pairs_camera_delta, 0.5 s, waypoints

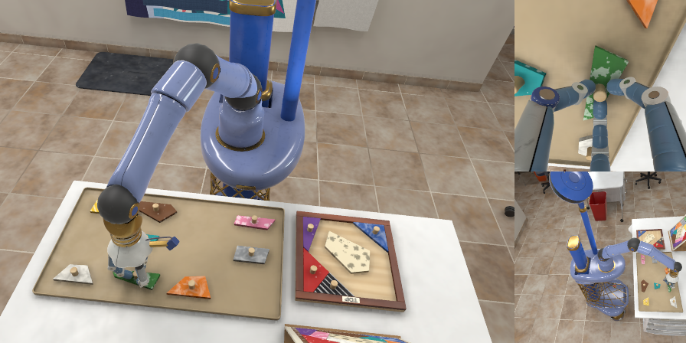R -278 235 929, -8 69 71, -40 63 -66, 17, tips 0 -15 147, 15 9 146, -15 9 147. Base. Camera 1788, 7 -69 -72

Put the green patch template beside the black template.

position x=+0 y=+0 z=+0 rotation rx=-0.1 ry=-0.1 rz=+0.0 grip=-17 thumb thumb_x=+0 thumb_y=+8 thumb_z=-3 index index_x=-9 index_y=-6 index_z=-4 middle middle_x=+10 middle_y=-5 middle_z=-4 | base forward=+0 left=+0 turn_left=+0.0
